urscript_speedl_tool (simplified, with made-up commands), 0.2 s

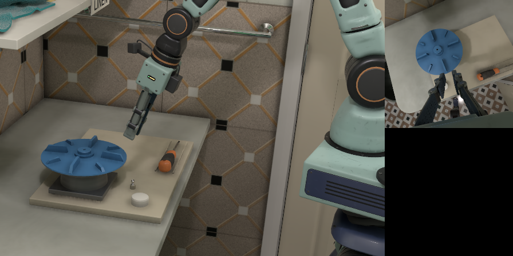R -95 571 1362, -33 94 10, 29 0 96, 22. Base. Camera 752, 3 38 92, 100 -7 0

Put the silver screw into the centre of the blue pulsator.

speedl(in_tool([-0.128, 0.032, 0.063, 0.05, 0.12, -0.12]), a=5)
rq_move(215)
set_base([0.000, 0.000, 0.00])
